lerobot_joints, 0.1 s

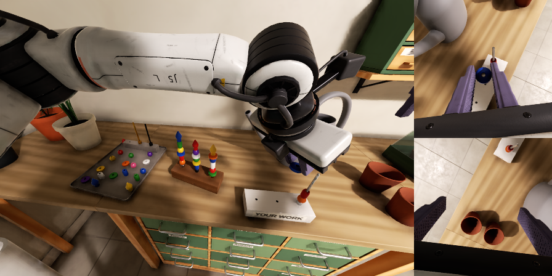R joints 155 54 -125 84 -58 115 -85, 392 -387 327, 0 0 -100, 94 34 0, 128. L joints 116 7 -89 102 -90 60 46, 402 -176 214, 33 -51 -79, -84 -54 0, 28. Torso joints 306. Base. Head 6 35. Camera 158 9 442, 81 9 -57, 10 -99 0
{"right_j1.pos": 155.0, "right_j2.pos": 54.5, "right_j3.pos": -124.9, "right_j4.pos": 83.6, "right_j5.pos": -58.0, "right_j6.pos": 114.8, "right_j7.pos": -84.9, "right_grip.pos": 100, "left_j1.pos": 115.9, "left_j2.pos": 6.6, "left_j3.pos": -88.5, "left_j4.pos": 102.4, "left_j5.pos": -90.1, "left_j6.pos": 60.4, "left_j7.pos": 46.0, "left_grip.pos": 22, "t1.pos": 305.8, "forward.pos": 0.0, "left.pos": 0.0, "turn_left.pos": 0.0, "pan.pos": 6.0, "tilt.pos": 35.0}

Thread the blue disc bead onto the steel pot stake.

{"right_j1.pos": 155.0, "right_j2.pos": 54.5, "right_j3.pos": -124.9, "right_j4.pos": 83.6, "right_j5.pos": -57.9, "right_j6.pos": 114.8, "right_j7.pos": -84.8, "right_grip.pos": 100, "left_j1.pos": 113.5, "left_j2.pos": 3.3, "left_j3.pos": -88.1, "left_j4.pos": 98.0, "left_j5.pos": -89.1, "left_j6.pos": 58.8, "left_j7.pos": 39.1, "left_grip.pos": 0, "t1.pos": 305.8, "forward.pos": -0.1, "left.pos": 0.0, "turn_left.pos": 0.0, "pan.pos": 6.0, "tilt.pos": 35.0}
